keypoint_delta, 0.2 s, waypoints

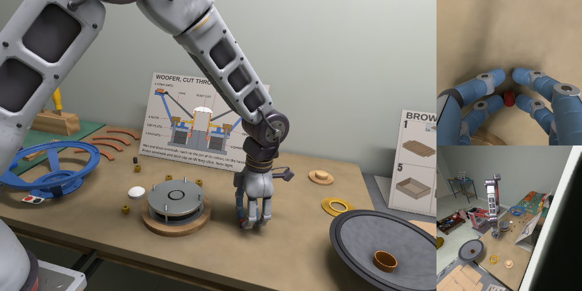R 100 465 532, -2 100 -1, 24 0 -97, 7, tips 18 -12 146, 18 12 146, -18 15 146, -18 -16 146. Base. Camera 488, 2 45 89, 100 -5 0

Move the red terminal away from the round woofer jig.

R500500500494500525506500475t500487500i500513501m500510501r500491501 B500500500
